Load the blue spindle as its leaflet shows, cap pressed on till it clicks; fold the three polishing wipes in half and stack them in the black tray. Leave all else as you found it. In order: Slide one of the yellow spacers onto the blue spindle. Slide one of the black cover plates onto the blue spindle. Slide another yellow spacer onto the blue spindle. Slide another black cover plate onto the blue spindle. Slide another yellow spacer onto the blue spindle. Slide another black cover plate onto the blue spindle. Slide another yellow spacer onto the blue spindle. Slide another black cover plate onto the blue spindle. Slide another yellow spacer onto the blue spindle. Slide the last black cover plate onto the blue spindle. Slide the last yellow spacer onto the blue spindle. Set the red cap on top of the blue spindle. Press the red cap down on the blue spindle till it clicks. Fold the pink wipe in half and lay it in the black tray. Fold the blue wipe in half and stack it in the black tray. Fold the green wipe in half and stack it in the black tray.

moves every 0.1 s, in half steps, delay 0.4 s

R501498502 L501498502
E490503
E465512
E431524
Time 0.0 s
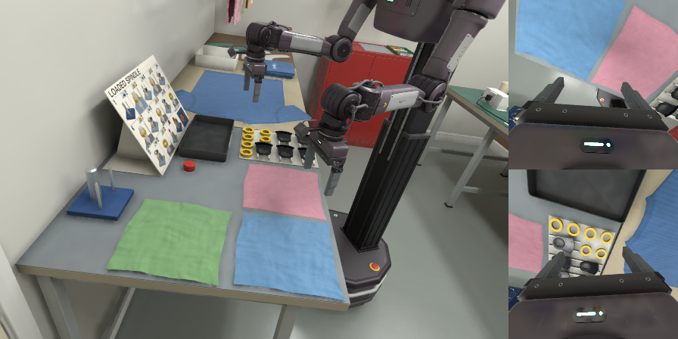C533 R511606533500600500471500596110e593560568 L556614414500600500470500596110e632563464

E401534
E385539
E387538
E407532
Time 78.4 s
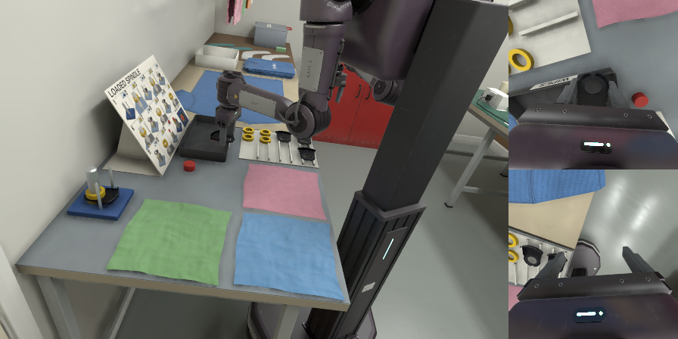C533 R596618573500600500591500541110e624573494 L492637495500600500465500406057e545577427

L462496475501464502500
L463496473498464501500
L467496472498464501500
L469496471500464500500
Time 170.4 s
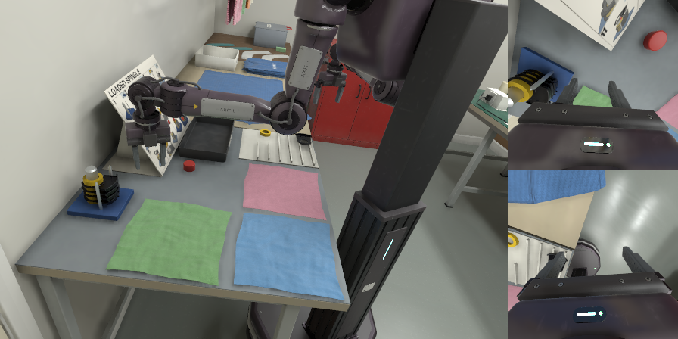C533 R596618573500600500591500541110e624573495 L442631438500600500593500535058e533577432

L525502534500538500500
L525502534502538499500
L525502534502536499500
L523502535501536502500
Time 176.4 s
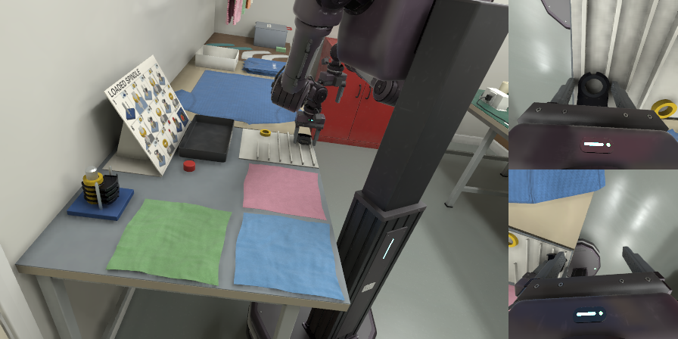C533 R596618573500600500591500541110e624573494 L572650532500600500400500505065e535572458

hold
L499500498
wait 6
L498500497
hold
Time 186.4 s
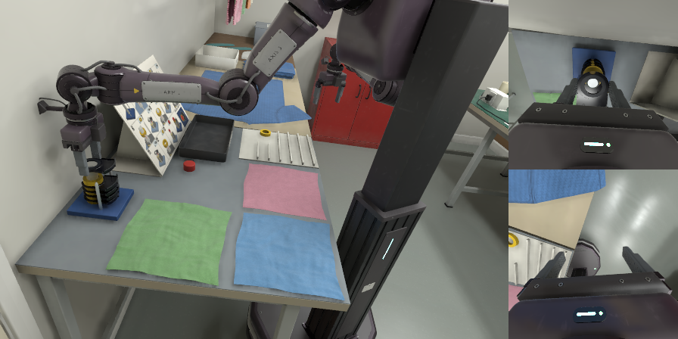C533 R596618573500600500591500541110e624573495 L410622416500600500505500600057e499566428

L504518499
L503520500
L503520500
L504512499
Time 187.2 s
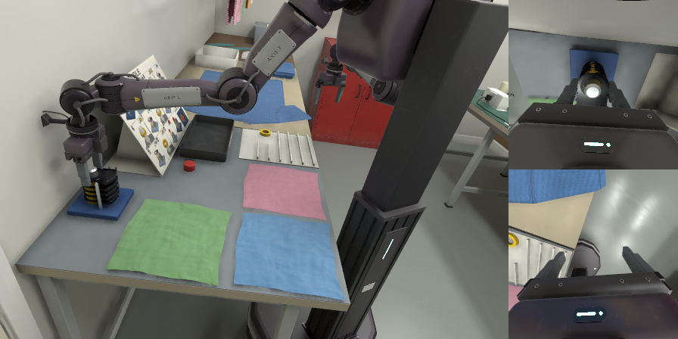C533 R596618573500600500591500541110e624573495 L410631416500600500505500600057e499565429

hold
hold
hold
hold
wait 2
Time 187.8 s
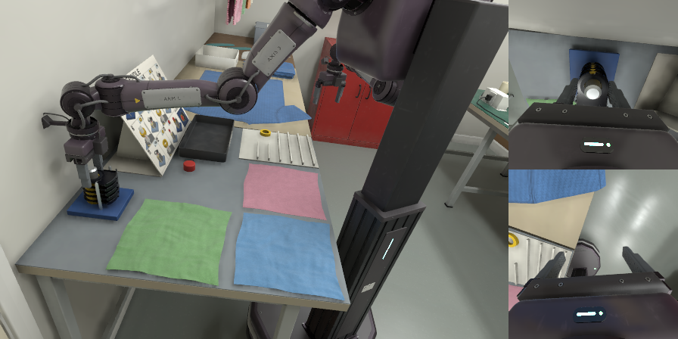C533 R596618573500600500591500541110e624573495 L410631416500600500505500600059e499565429

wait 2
L502482499
L504468499
L520462500500502500500
L540466504500506500500
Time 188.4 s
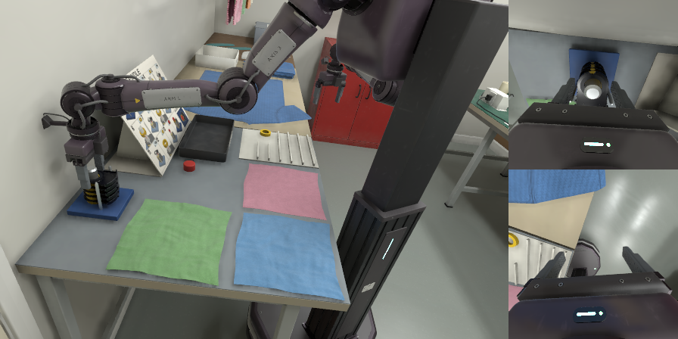C533 R596618573500600500591500541110e624573495 L410632416500600500505500600068e499565429

L565482512500512500500
L585500522500518500500
L585514542500528500500
L576522561500534500500
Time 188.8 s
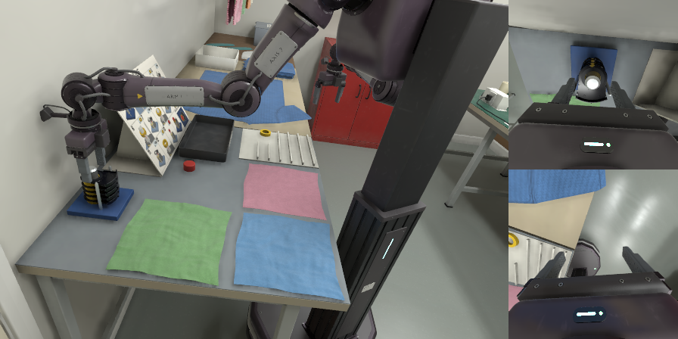C533 R596618573500600500591500541110e624573495 L413625416500600500507500600068e501567428

L569528571500536500500
L565528574500536500500
L562522576502536499500
L561518582502536499500
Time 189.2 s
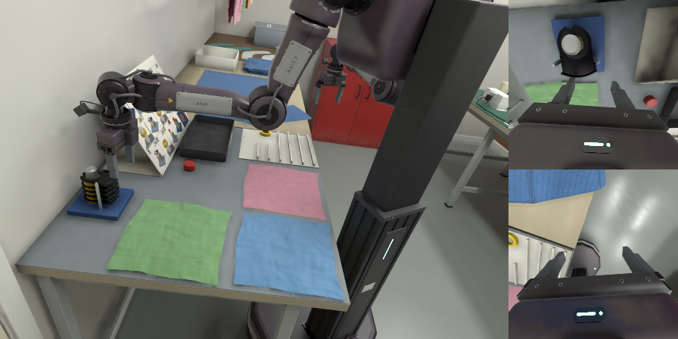C533 R596618573500600500591500541110e624573495 L430626423500600500524500597068e518574429

L560514583500534500500
L559512585500534500500
L556508588500534500500
L553506587500532500500
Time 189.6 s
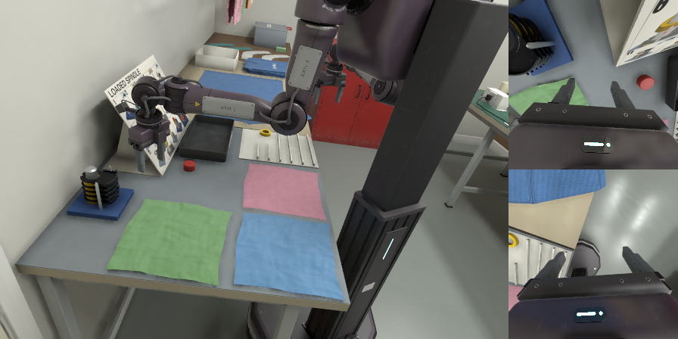C533 R596618573500600500591500541110e624573495 L444632440500600500550500587068e532577431

L552506589502532499500
L552504589502532499500
L554502589500530500500
L556500588500530500490
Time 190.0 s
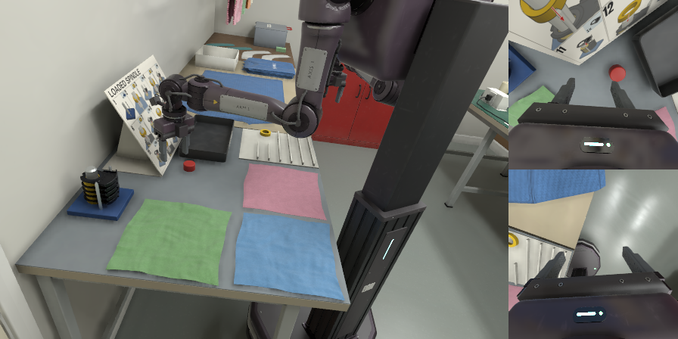C533 R596618573500600500591500541110e624573495 L456635460500600499571501571068e541577430

L559502585502530499500
L561502582502530499500
L565502579503528500500
L567502580501526502500
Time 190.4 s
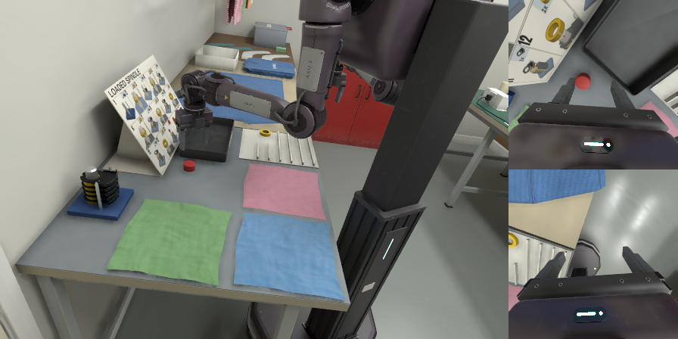C533 R596618573500600500591500541110e624573494 L468636480500600499586501552068e543577429

L571502577500526500500
L572502572502524499500
L573502571502524499500
L576500571500524500500
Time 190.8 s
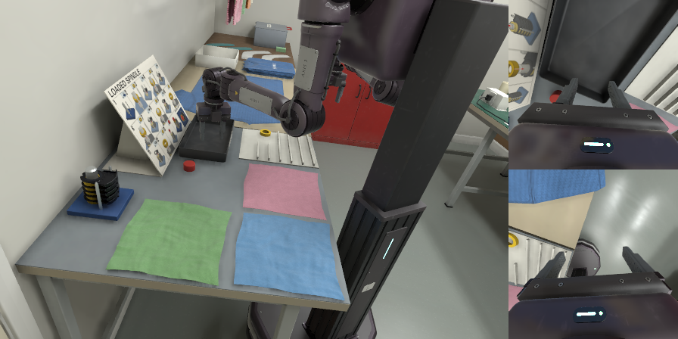C533 R596618573500600500591500541110e624573494 L482637499500600500595500531058e541577430

L578500570500524500500
L578502567502522499500
L578502567502522499500
L576502568502522499500
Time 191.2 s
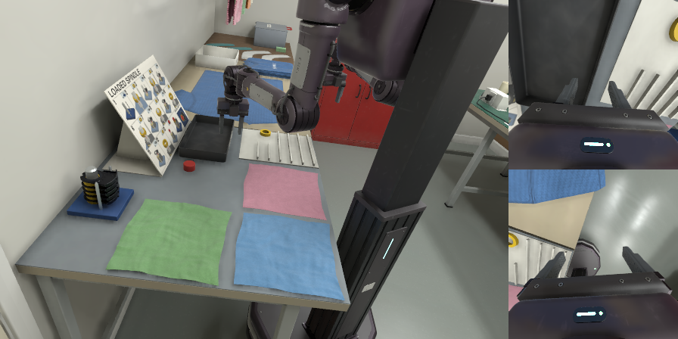C533 R596618573500600500591500541110e624573494 L498637515500600500599500512058e539577433

L576502568500522500500
L574502565500522500500
L563510556502520499500
L550522543502516499500e517484552
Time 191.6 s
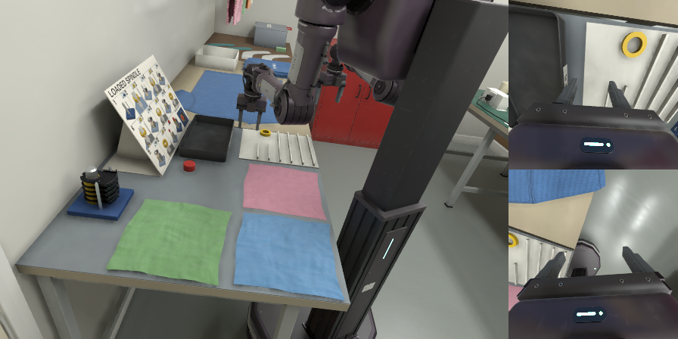C533 R596618573500600500591500541110e624573494 L515638531500600500600500495058e537577442

L529532523
L513538508
L502538499
L499530498
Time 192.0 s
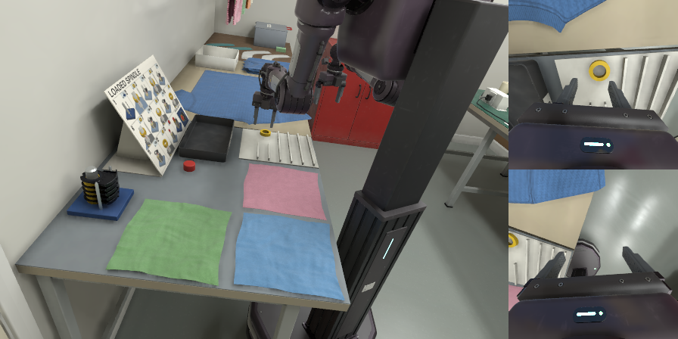C533 R596618573500600500591500541110e624573494 L530641545500600500598500479058e538574454

L499518498
hold
hold
hold
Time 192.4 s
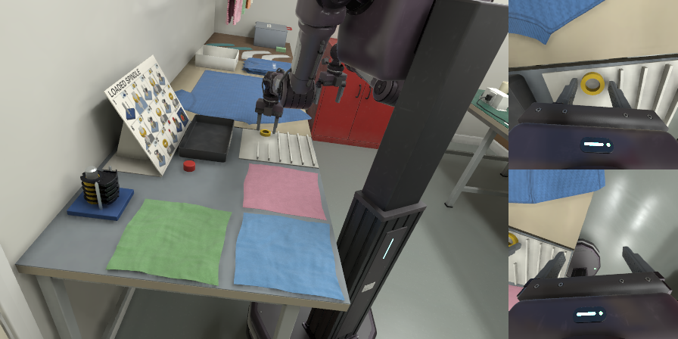C533 R596618573500600500591500541110e624573494 L533649547500600500597500477058e540572459

L499498496
L499498496500502500500
L499498498500502500460
L499498498500500500460
L500498497500500500460
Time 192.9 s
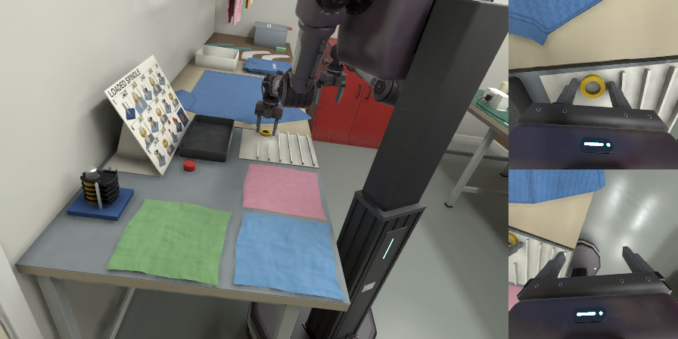C533 R596618573500600500591500541110e624573494 L533650547500600500597500477058e540572460

hold
L500498497500500500460
L500498497500500500490
L499498498500500500490
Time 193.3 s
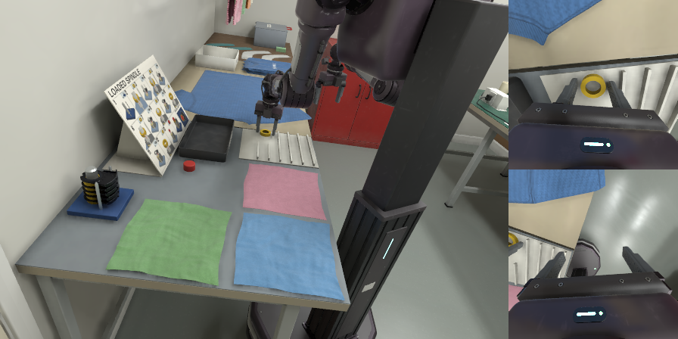C533 R596618573500600500591500541110e624573494 L532650547500600500597500477058e540572460

L499498498500500500490
hold
hold
hold
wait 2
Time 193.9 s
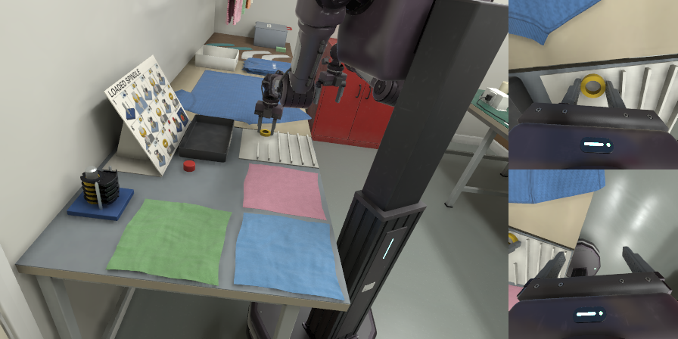C533 R596618573500600500591500541110e624573494 L532650547500600500597500476046e540572460

hold
hold
L499500496
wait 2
L498484497
L496468495
L493454490500498500500
L483448480500494500500
L459462460500488500500
L438482441500482500500
L428492431500478500500
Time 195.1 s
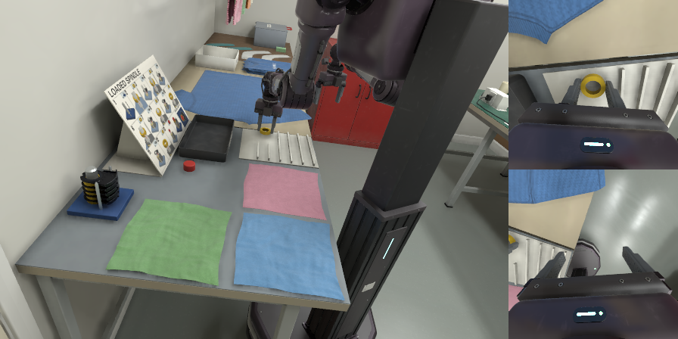C533 R596618573500600500591500541110e624573494 L532647547500600500597500476046e540572458

L423494427500476500500
L421494429500476500500
L424494429500478500500
L424494429498478501500
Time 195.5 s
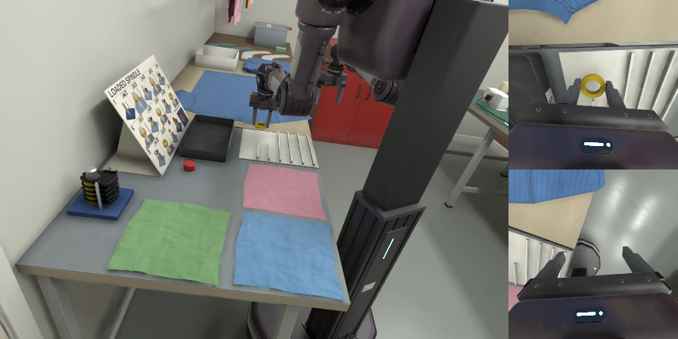C533 R596618573500600500591500541110e624573494 L524639539500600500599500485046e538575450

L423494427498476501500
L425494426500476500500
L427494427500476500500
L431494424500476500500
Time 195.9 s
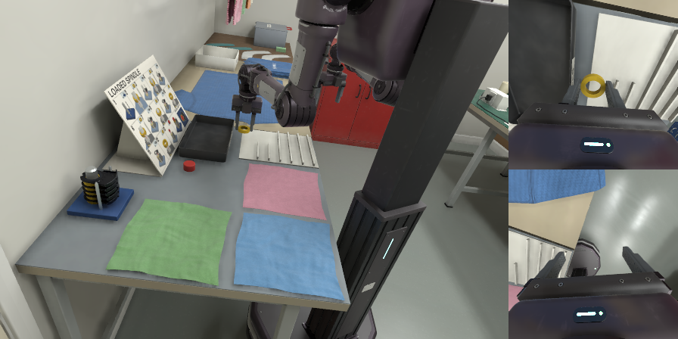C533 R596618573500600500591500541110e624573494 L506638523501600501600499503046e538577438

L433494420498474501500
L434492419498474501500
L436492418501472502500
L441494415500470500500
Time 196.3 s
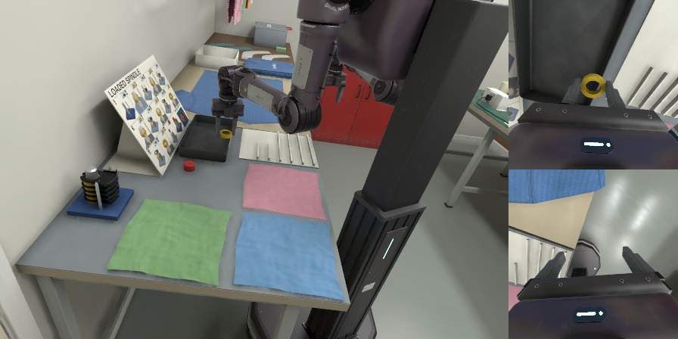C533 R596618573500600500591500541110e624573494 L489637507501600500598499522046e540577432

L442494413498470501500
L446494411498470501500
L449494409500470500500
L452494409500470500500
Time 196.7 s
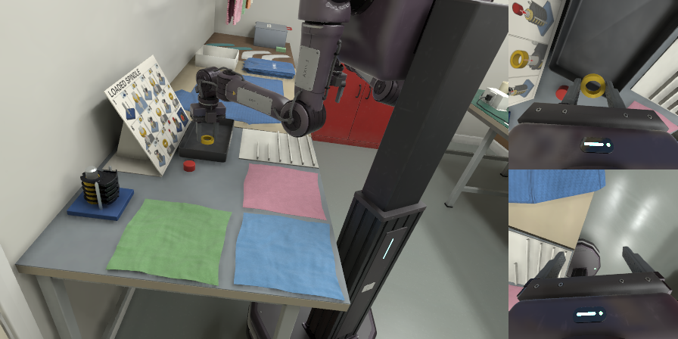C533 R596618573500600500591500541110e624573494 L474636489500600501591499541046e542577430

L452494409498468501500
L449490409498468501500
L447486410498468501500
L447486410500468500500
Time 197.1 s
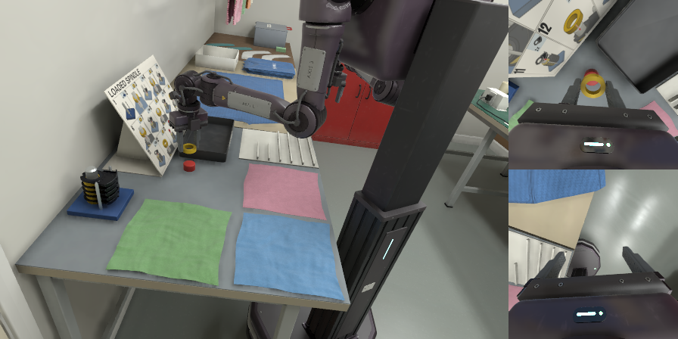C533 R596618573500600500591500541110e624573494 L462635469501600501579499561046e543577430

L445482414500468500500
L444478415498468501500
L441474419498468501500
L440470420500468500500
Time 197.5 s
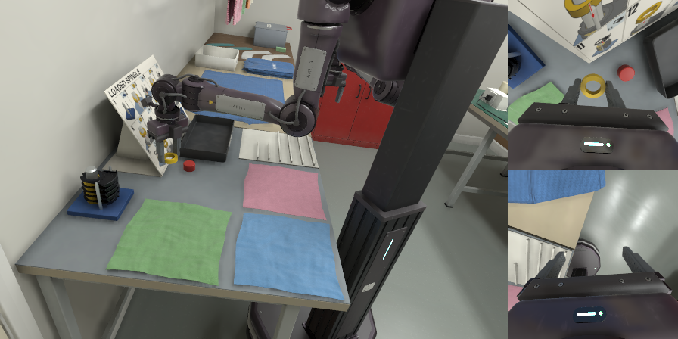C533 R596618573500600500591500541110e624573494 L450633449500600500562500579046e538577431

L438466424500470500500
L434468436498472501500
L430474454498472501500
L431478473498476501500
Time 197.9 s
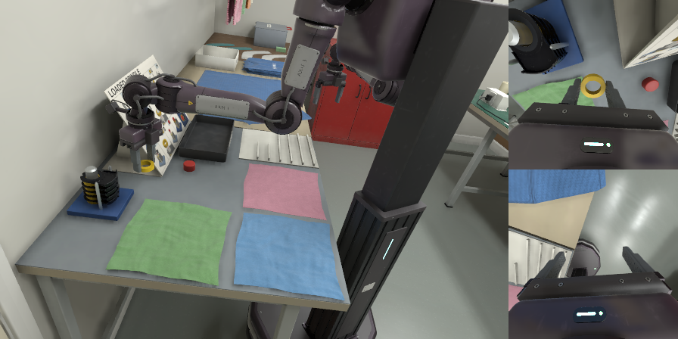C533 R596618573500600500591500541110e624573495 L437629431500600500540500592046e527576431

L437482488500480500500
L452486495501484502500
L466490497500488503500
L484494499
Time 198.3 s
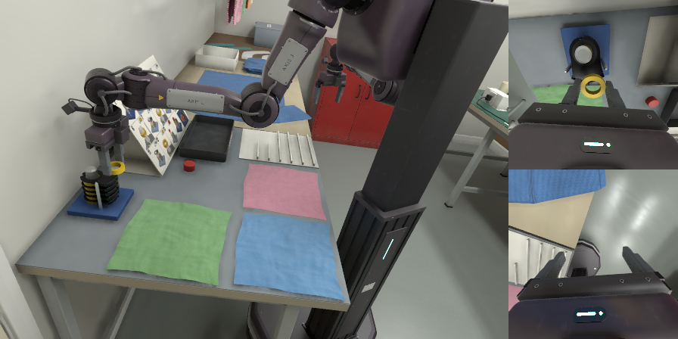C533 R596618573500600500591500541110e624573495 L422623417501600500518500598046e511571427

hold
hold
hold
hold
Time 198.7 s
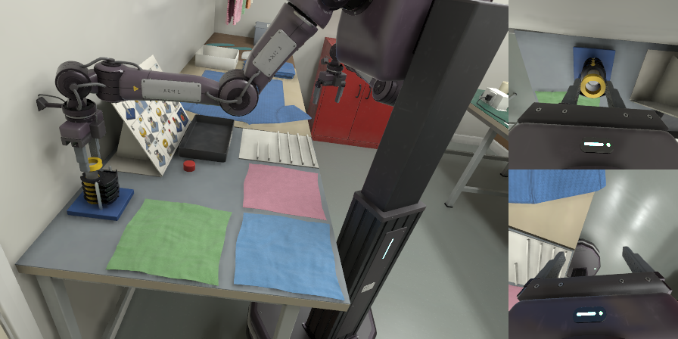C533 R596618573500600500591500541110e624573495 L410620415500600500505500600046e499565427

L503498500
L504496502
hold
L504498499
hold
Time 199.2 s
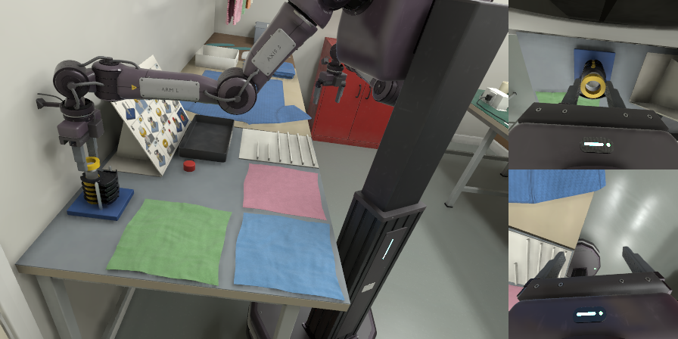C533 R596618573500600500591500541110e624573495 L409620415500600500505500600046e499565427

hold
L503506498
L502512499
L503516500
L502514499
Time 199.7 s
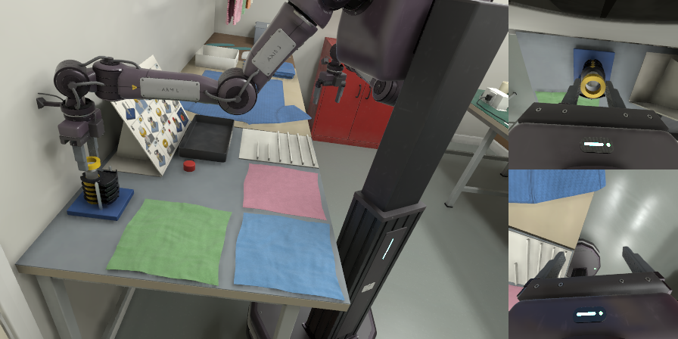C533 R596618573500600500591500541110e624573495 L409620416500600500505500600046e499565427

L503516498
L502516499
L503518500
L504518499
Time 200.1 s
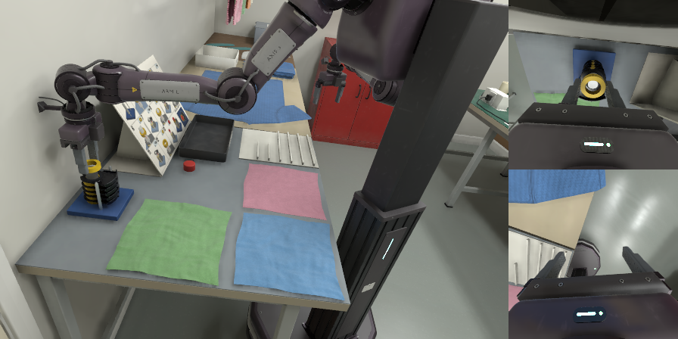C533 R596618573500600500591500541110e624573495 L409622415500600500505500600046e499565428

L504510499
hold
hold
hold
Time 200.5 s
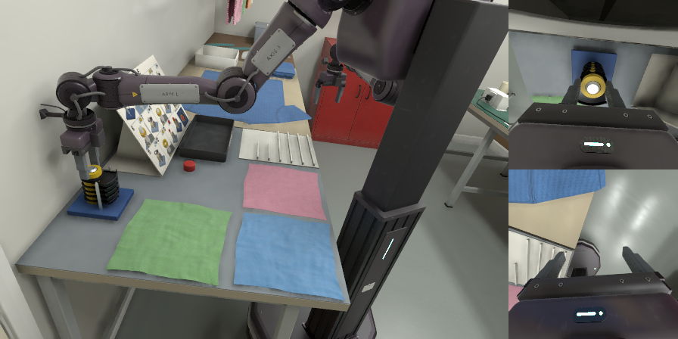C533 R596618573500600500591500541110e624573495 L409627415500600500505500600046e498565428

hold
L503498498500500500512
hold
hold
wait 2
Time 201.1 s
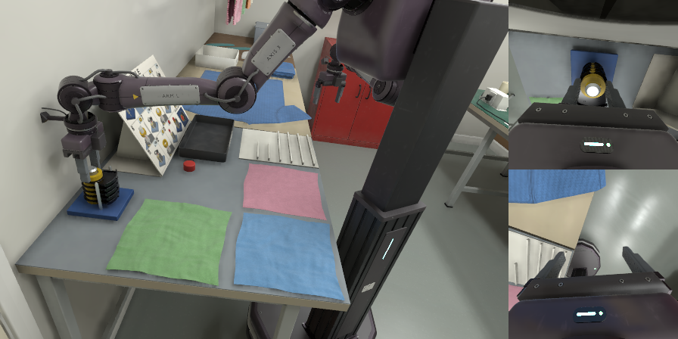C533 R596618573500600500591500541110e624573495 L409628415500600500505500600046e498565429

hold
hold
hold
L503482500
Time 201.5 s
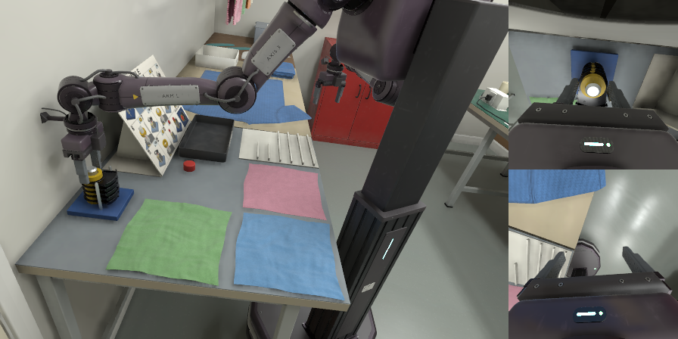C533 R596618573500600500591500541110e624573495 L409628415500600500505500600058e498565429

L507468500
L530472501501508502500
L558484505501516504500
L581496513500522507500
L591504523502528506500
L582514542501532502500
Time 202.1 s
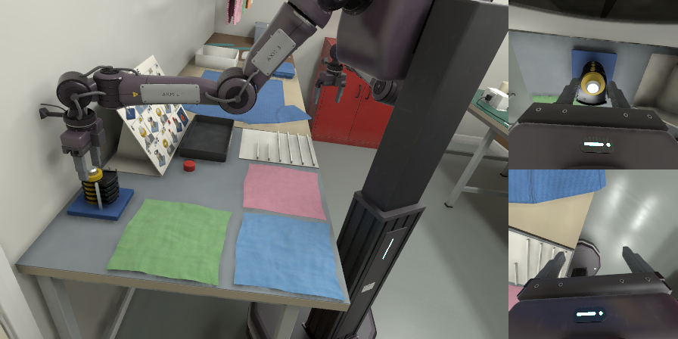C533 R596618573500600500591500541110e624573495 L410625415500600500505500600058e499565428

L568522560499536498500
L561526567499538496500
L558524569499536496500
L558524569499536498500
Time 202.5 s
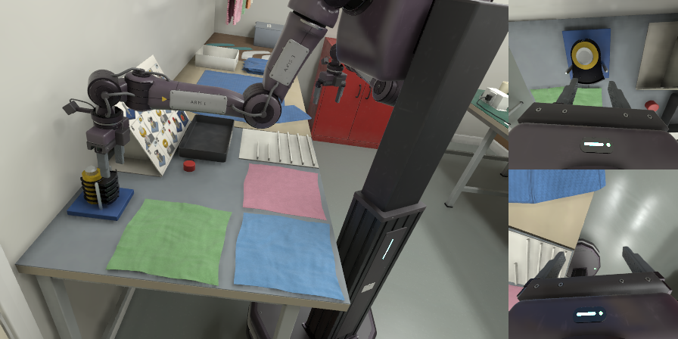C533 R596618573500600500591500541110e624573495 L425624418496600501522500598058e517574429

L560524570499536498500
L560522573500536497500
L558522577500538497500
L557522579499536498500
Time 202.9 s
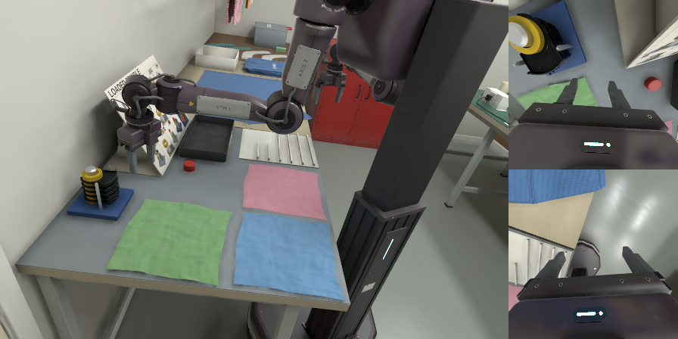C533 R596618573500600500591500541110e624573495 L439629433498600501548500588058e531577432

L557522579500536500500
L553522573500532500500
L544526564500528500500
L529536541502518499500
